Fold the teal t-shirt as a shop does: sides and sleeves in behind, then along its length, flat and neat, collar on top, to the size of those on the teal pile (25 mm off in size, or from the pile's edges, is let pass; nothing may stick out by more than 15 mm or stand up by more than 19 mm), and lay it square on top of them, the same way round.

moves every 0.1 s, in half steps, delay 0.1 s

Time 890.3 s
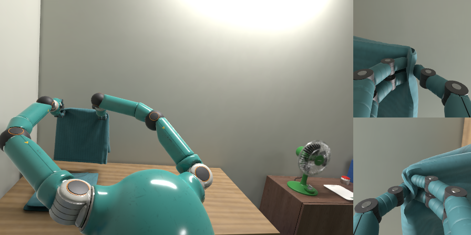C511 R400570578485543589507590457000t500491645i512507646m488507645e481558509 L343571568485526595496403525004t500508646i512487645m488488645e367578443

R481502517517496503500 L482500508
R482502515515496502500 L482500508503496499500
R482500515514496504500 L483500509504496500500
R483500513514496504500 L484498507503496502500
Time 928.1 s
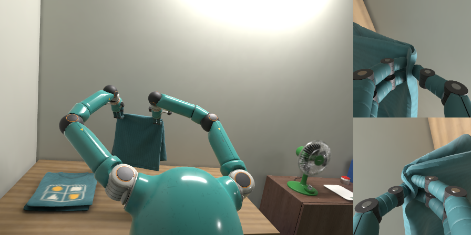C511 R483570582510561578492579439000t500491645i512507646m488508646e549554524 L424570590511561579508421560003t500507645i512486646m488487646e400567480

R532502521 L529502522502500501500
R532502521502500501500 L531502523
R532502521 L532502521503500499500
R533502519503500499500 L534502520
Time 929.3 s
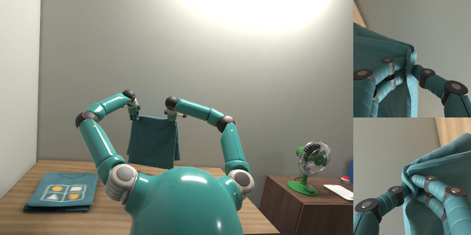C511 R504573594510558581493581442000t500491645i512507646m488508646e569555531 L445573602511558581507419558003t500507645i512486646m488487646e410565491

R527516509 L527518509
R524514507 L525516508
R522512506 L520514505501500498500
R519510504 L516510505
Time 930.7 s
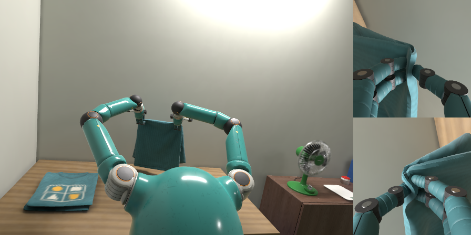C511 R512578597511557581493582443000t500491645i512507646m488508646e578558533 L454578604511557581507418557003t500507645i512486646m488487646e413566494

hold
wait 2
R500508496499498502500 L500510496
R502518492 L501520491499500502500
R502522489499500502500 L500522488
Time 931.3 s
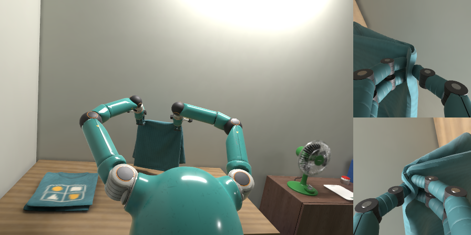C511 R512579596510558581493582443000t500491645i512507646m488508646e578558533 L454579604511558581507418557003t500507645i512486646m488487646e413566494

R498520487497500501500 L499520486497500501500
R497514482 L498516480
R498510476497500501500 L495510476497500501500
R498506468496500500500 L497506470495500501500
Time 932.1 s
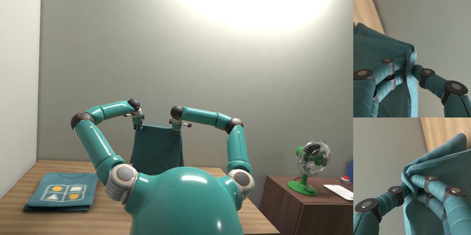C511 R511585585510562578492579439000t500491645i512507646m488508646e580557532 L452585592509562578508421561003t500507645i512486646m488487646e406567488

R497512466493500500500 L497512466493502500500
R497522470493500500500 L496522472493500500500e491496483
R498532476493500500500 L498532476493500500500
R497538477490500501500 L498538476490500501500
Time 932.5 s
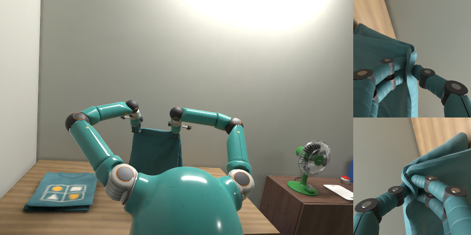C511 R510590577509566575491575435000t500491645i512507646m488508646e579558533 L451590584510566575509425565003t500507645i512486646m488487646e402567482

R498538476490500501500 L496540475490500501500
R497538473491500499500 L496538475490500501500
R496536472490500501500 L496536472490500501500
R497536470490500501500 L497536470490500501500
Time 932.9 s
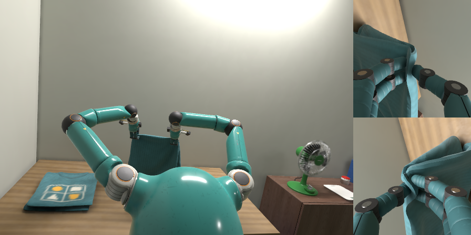C511 R509598571508571570491570429000t500492645i512507646m488508646e579560534 L451598579509571570509430571003t500507645i512486646m488487646e400569480

R498536468490500501500e495502501 L496536467490500501500
R496536467490500501500 L496536467490500501500
R497534466490500501500 L497536466490500501500
R497536466490500501500 L495536465490500501500
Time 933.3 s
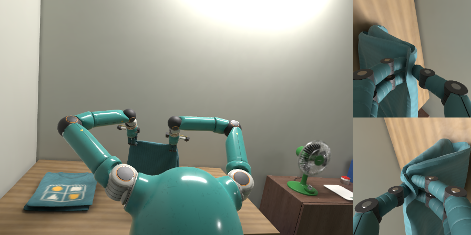C511 R508606564508576564490565424000t500492645i512507646m488508646e578561535 L450606571508576565510435575003t500507645i512486646m488487646e397570477

R497536466490500501500 L495536465490500501500
R495536465490500501500 L495536465490500501500
R495534465490500501500 L497536466489500503500
R497536466488500500500 L495536465487500502500
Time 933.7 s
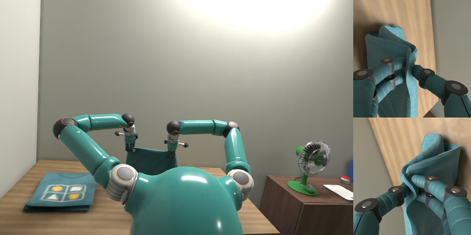C511 R507614556507581559490559420000t500492645i512507646m488508646e577564537 L449614564507580559510441580003t500507645i512486646m488487646e395572474

R497538466488502500500 L495536465488502500500
R497536466490500501500 L496536467490502501500e491502483
R497536466489500503500 L496538467490500501500
R497536466487500502500 L499536467489500503500
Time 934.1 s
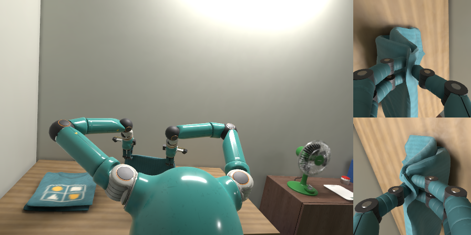C511 R506622549506584553489554416000t500492645i512507646m488508646e575566538 L448622557507584553511446584003t500506645i512486646m488487646e393573471

R496536467488500500500 L496538467487500502500
R498536468490500501500e491510504 L496536467488500500500
R498536468490500501500 L496536467490500501500
R496534467490500501500 L496536467490500501500
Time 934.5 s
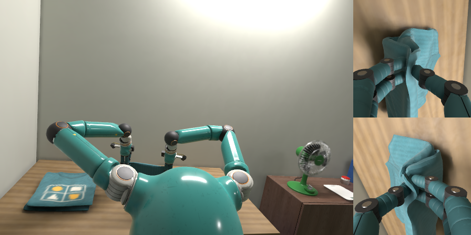C511 R505630542505589546488546412000t500492645i512507646m488508646e573569539 L447630550506589546512454588003t500506644i512486647m488487646e392575469

R497534470490500501500 L497534470488500500500
R497534470489500503500 L497534470488500500500
R497534470487500502500 L497534470489500503500
R497534470488500500500 L497532470489500503500
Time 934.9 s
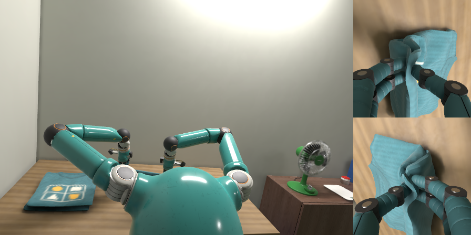C511 R504638535504592539488539409000t500492645i512507646m488508646e571573541 L446638543505592539512461591003t500506644i512485647m488487646e390577468

R498532471490500501500 L496532472490500501500
R497530473490500501500 L496532472490500501500
R496530475490500501500 L497530473490500501500
R496530475490500501500 L498528476490500501500e500500500
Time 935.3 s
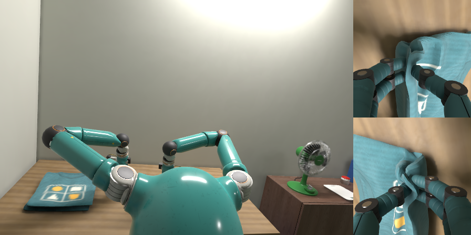C511 R504645529504595532488532406000t500492645i512507646m488508646e569577542 L445645536504595532512468594003t500506644i512485647m488487646e389579467

R498528476490500501500 L498528476490500501500e498496496
R498526476490500501500 L498526476490500501500
R498524476490500501500 L497524477490500501500
R499524478490500501500 L497524477490500501500
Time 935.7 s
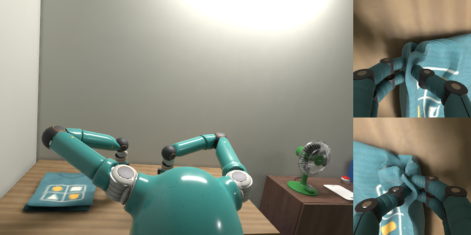C511 R503651523503597525488525404000t500492645i512507646m488508646e567581544 L444651531503597525512474596003t500506644i512485647m488487646e389579467

R498522480492500502500 L496524479490500501500
R497522482492500502500 L497522482490500501500
R498522483493500500500e495508501 L498520483493500500500
R499520486493500500500e493510500 L499520486495500501500
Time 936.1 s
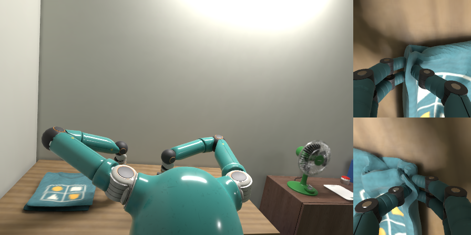C511 R502657518502598518487518403000t500492645i512507646m488508646e565585545 L444657526502598518512482598003t500506644i512485647m488487647e389581467

R498516487495500501500 L498518487495500501500
R500510493 L500510493
hold
hold
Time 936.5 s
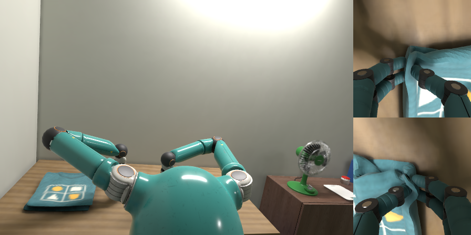C511 R502659517501599516487516402000t500492644i512507646m488508646e565587545 L444659524502599516513484598003t500506644i512485647m488487647e389581468

hold
Rt500520489i500484492m500485493 Lt500482490
Rt500510494i500493496m500494496 Lt500492495i500509496m500509496
Rt500490500i500512500m500511500 Lt500512500i500494499m500493499
Rt500478501i500519500m500519500 Lt500525502i500483500m500482500
Rt500475501i500521500m500522500 Lt500528501i500481500m500479500
Rt500478501i500520500m500519500 Lt500522501
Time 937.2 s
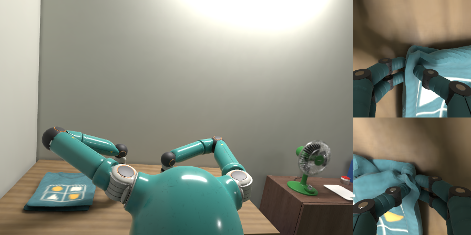C511 R502659517501599516487516402022t500480645i512519646m488520646e565587545 L443659524501599516513484598026t500520645i512477646m488478646e389581468

Rt500490500i500511500m500510500 Lt500510500i500493500m500493500
Lt500502500i500498500
hold
hold
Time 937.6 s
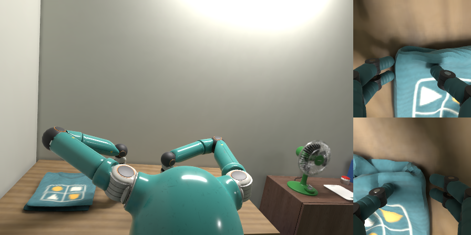C511 R502659517501599516487516402050t500466645i512533646m488533646e565587545 L443659524501599516513484598051t500534645i512467647m488467646e389581468

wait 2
R500498500
R500488500 L500492500
R501474503 L500482500
R503468506 L502476501
R504466509 L501474503
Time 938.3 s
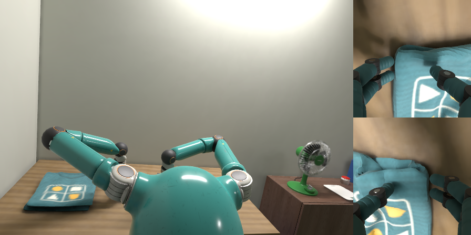C511 R502654517501599516487516402050t500466645i512533646m488533646e566585545 L444656524502599516512484598051t500534645i512467647m488467646e389580467

R506464513 L500472504
R509464519498498499500 L501470505500502500500
R513466526498486499500 L502468508497512501500
R514468531497472498500 L502468513497522501500
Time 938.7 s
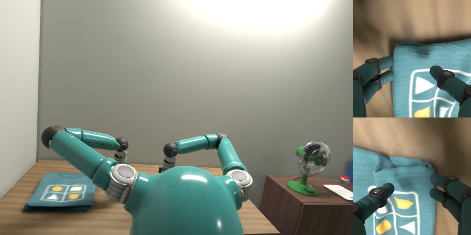C511 R504647520501599515489515402050t500466645i512533646m488533646e570582544 L444650525502599516514484598051t500534645i512467647m488467646e389579466

R517470538498464496500 L504468514496526502500
R521472543498462496500 L504466516496528502500
R523476548495462497500 L505468519496528502500
R524482554495462497500 L507468523496528502500
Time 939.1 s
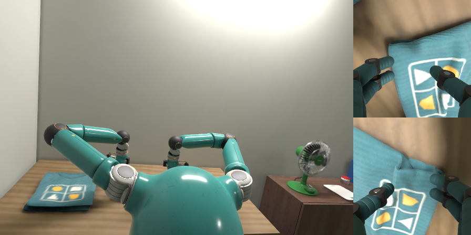C511 R509640530499599512520512403050t500466645i512533646m488533646e582582544 L445642529503599512536488592051t500534645i512467647m488467646e391576469

R527486557497462498500e549504496 L508468526494526503500
R528490558497464498500 L507470527494526503500e519486527
R530494559497466498500 L508470530496526502500
R529498561497466498500 L509470533499524502500
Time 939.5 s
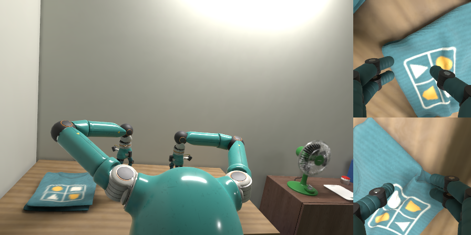C511 R515638543498600508546508411050t500466645i512533646m488533646e591584543 L447635534503600507554492584051t500534645i512467647m488467646e395574475

R526504562498466496500 L509474536496524502500
R526508559498468496500 L510476538496522502500
R526510555497470498500 L509478540496520502500
R525512552498472499500 L509478540496520502500
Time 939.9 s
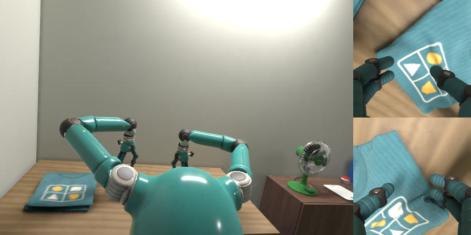C511 R521639554499600505564504423050t500466645i512533646m488533646e595587543 L448630542502600505566495575051t500534645i512467647m488467646e398572481

R523516548498472499500e513508498 L512480539497520501500
R520518544498474499500 L512482539499518502500
R515518537498476499500 L511484541499518502500
R514520531499478497500 L511486541499516502500e530490532
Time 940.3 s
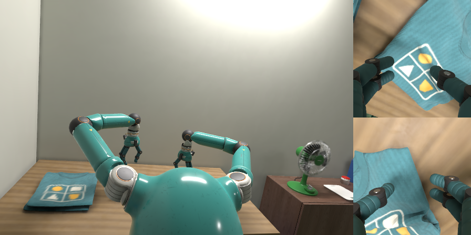C511 R526643565499600502579502439050t500466645i512533646m488533646e599590543 L451625551501600502578498563051t500534645i512467647m488467646e406572491

R510522527499480497500 L510490538499514502500
R508520521498482499500 L509488536499514502500
R507520516498484499500 L509492533497512501500
R505516512498488499500 L509492528499508502500
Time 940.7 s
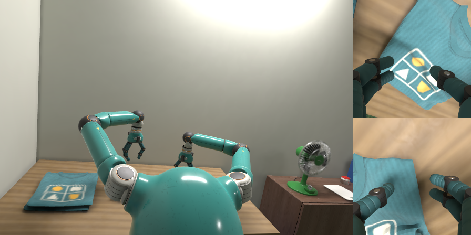C511 R528647570500600501587500450050t500466645i512533646m488533646e599592544 L453623558501600500584500555051t500534645i512467647m488467646e411571496

R503510506500492500500 L504496516500504500500
R501502503 L501498505500502500500
R500498500500500500500
hold
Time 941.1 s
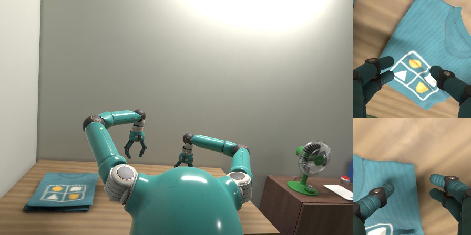C511 R529649571500600500589500454050t500466645i512533646m488533646e599594544 L454622561500600499585500552051t500534645i512467647m488467646e414571499

R500502500
R501512498
R502522497
R502530497
R502536497
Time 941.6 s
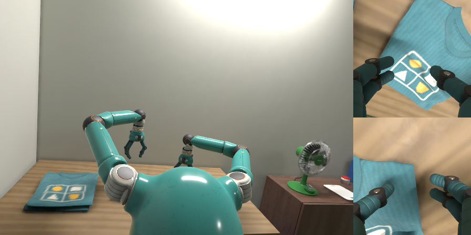C511 R529652571500600500589500454050t500466645i512533646m488533646e599596544 L454622561500600499585500552051t500534645i512467647m488467646e414571499

R502538497
R504538498
R504534498
R502526497
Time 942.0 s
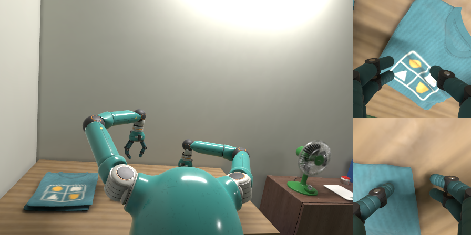C511 R529659570501600500589500454050t500466645i512533646m488533646e600599544 L454622561500600499585500552051t500534645i512467647m488467646e414571499

R501514498
hold
hold
R500500500
R500504500
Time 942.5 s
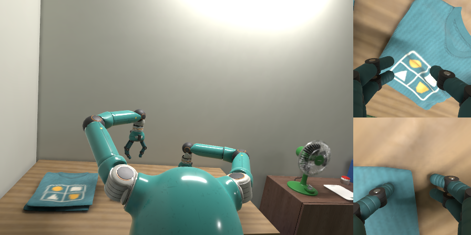C511 R530663570500600500589500454050t500466645i512533646m488533646e600601544 L454622561500600499585500552051t500534645i512467647m488467646e414571499

R500506500
R500506500
R500506500
R500508500
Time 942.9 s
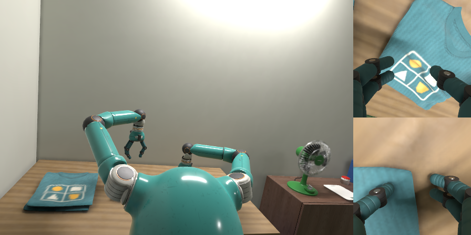C511 R530664570500600500589500454050t500466645i512533646m488533646e600601544 L454622561500600499585500552051t500534645i512467647m488467646e414571499

R500508500
R500506500
R500506500
R500508500
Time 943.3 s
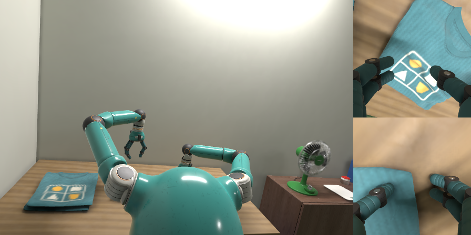C511 R530665570500600500589500454050t500466645i512533646m488533646e600602544 L454622561500600499585500552051t500534645i512467647m488467646e414571499

hold
Rt500500501
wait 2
Rt500505500i500495500m500496500
hold
Rt500505500m500496500
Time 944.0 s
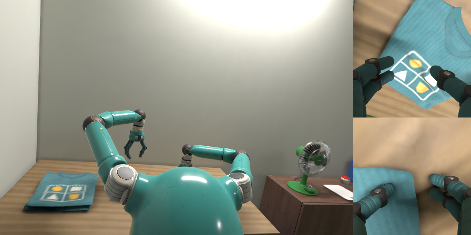C511 R529665570499600501589501454045t500468645i512530646m488531646e600602544 L454622561500600499585500552051t500534645i512467647m488467646e414571499

Rt500505500i500495500m500496500
Rt500505500i500495500m500496500
Rm500496500
Rt500505500i500495500m500496500 L500500500
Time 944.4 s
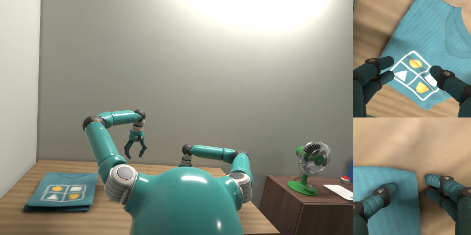C511 R529665570500600501589501454036t500472645i512525646m488526646e600602544 L454622561500600499585500552051t500534645i512467647m488467646e414571499

Ri500496500m500496500
Rt500505500i500496500m500496500
Rt500505500i500496500m500496500
Ri500496500m500496500
Rt500505500i500496500m500496500
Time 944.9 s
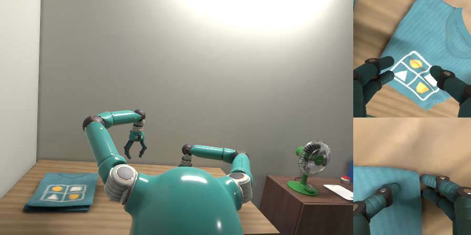C511 R529665570500600501589501454029t500475645i512520646m488522646e600602544 L454622561500600499585500552051t500534645i512467647m488467646e414571499

Rt500505500i500496500m500496500
R503506499498500499500i500496500m500496500
Rt500505500i500496500m500496500
R503508499t500505500i500495500m500496500
Rt500505500m500496500
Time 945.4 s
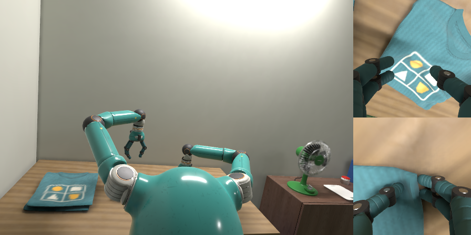C511 R529665570499600500589501454019t500480645i512515646m488517646e600602544 L454622561500600499585500552051t500534645i512467647m488467646e414571499

Rt500499500i500495500m500496500
Rt500499500i500495500m500496500
Ri500495500m500496500
Ri500495500m500496500
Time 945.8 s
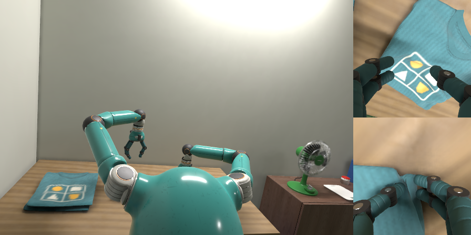C511 R529665570499600500589501454011t500481645i512509647m488511646e600602544 L454622561500600499585500552051t500534645i512467647m488467646e414571499

Ri500495500m500496500
Ri500495500m500496500
Ri500494499m500495500
Rm500495500
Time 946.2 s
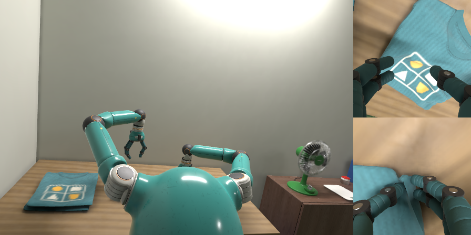C511 R529665570499600500589501454008t500481645i512505647m488508647e600602544 L454622561500600499585500552051t500534645i512467647m488467646e414571499

Ri500496499m500495500
Ri500497500m500495500
R503506499i500499499m500499499
Rt500509497i500493496m500493496
Rt500517493i500487493m500488493
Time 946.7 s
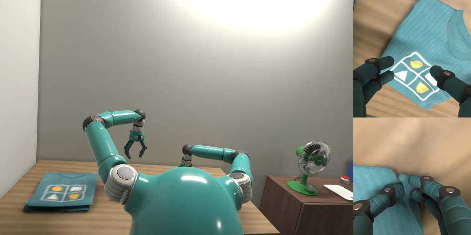C511 R530665570499600500589501454005t500481645i512502647m488504647e601602544 L454622561500600499585500552051t500534645i512467647m488467646e414571499

Rt500523490i500484491m500484491
R501506498t500520491i500485492m500486493
hold
hold
hold
R503508499
hold
hold
hold
R501506498
hold
hold
hold
R503508499
hold
hold
hold
hold
R501506498
hold
hold
R503508499
hold
hold
R501506498
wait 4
R500496500
R499490497
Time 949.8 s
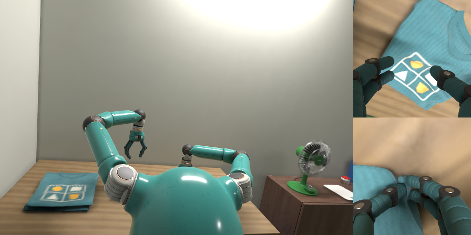C511 R530665570500600500589500454000t500484644i512500645m488501645e600602544 L454622561500600499585500552051t500534645i512467647m488467646e414571499

R498484496
R498478496
R498474496
R499474495
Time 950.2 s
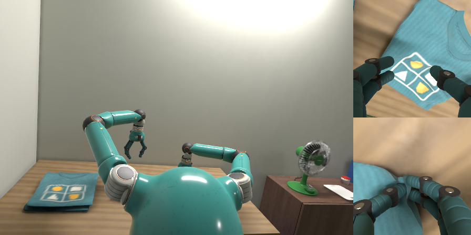C511 R529661569500600500589500454000t500484644i512500645m488501645e600600544 L454622561500600499585500552051t500534645i512467647m488467646e414571499

R497472494499504502500
R496470491497508505500
R496468491495510509500
R497468489494512510500
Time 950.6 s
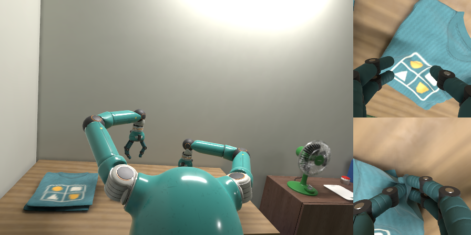C511 R528656568498600499587501452000t500484644i512500645m488501645e601598544 L454622561500600499585500552051t500534645i512467647m488467646e414571499

R495466485493514512500
R496466484493514512500
R495466481493514512500
R494466478494514510500e517482491
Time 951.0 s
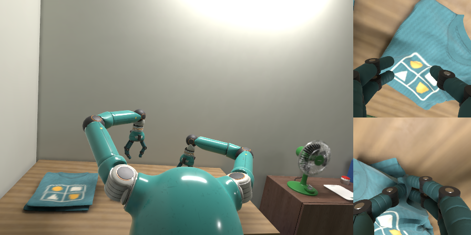C511 R527648565489599495582506443000t500484644i512500645m488501645e604597542 L454622561500600499585500552051t500534645i512467647m488467646e414571499

R493464477494514510500
R492464474493514512500
R493466473491514511500
R492466470492512509500
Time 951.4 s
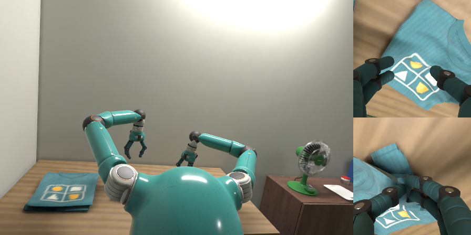C511 R525641559480598492574510434000t500485644i512500645m488501645e608593540 L454622561500600499585500552051t500534645i512467647m488467646e414571499

R490464469495512509500
R490466466494512510500
R491468464494512510500
R491468464495510509500
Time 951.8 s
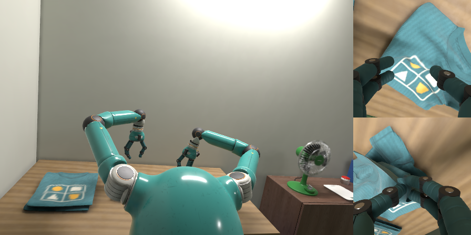C511 R523633552471595490567512427000t500485644i512499645m488500645e611591539 L454622561500600499585500552051t500534645i512467647m488467646e414571499

R489468463495510509500
R490470462495510509500e511482490
R492472463495510509500
R492472463496508507500
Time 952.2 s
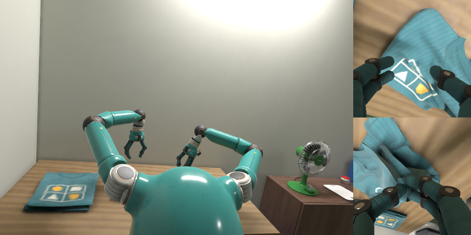C511 R520626544464593490560514421000t500485644i512499645m488500645e614588537 L454622561500600499585500552051t500534645i512467647m488467646e414571499

R491474464496508507500
R490476466496508507500
R490478466496506507500
R491480467497506505500
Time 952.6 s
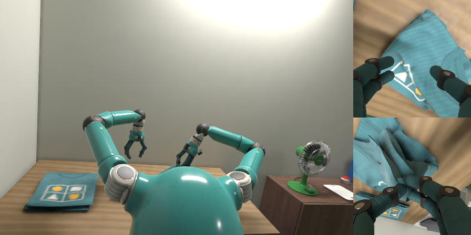C511 R518620536459590490554515417000t500485644i512499645m488500645e615586535 L454622561500600499585500552051t500534645i512467647m488467646e414571499

R494482471497506505500
R494484475497506505500
R495492485
hold
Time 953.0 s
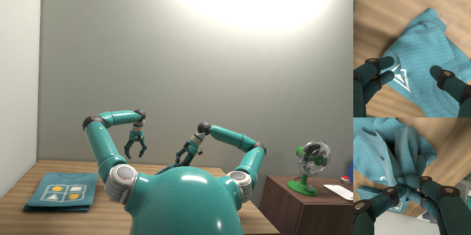C511 R516616530454588490549515414000t500485644i512499645m488500645e616584534 L454622561500600499585500552051t500534645i512467647m488467646e414571499

hold
hold
hold
hold
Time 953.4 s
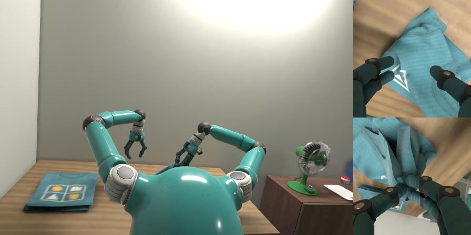C511 R516616529454588490549515414000t500485644i512499645m488500645e615584534 L454622561500600499585500552051t500534645i512467647m488467646e414571499

hold
hold
hold
hold
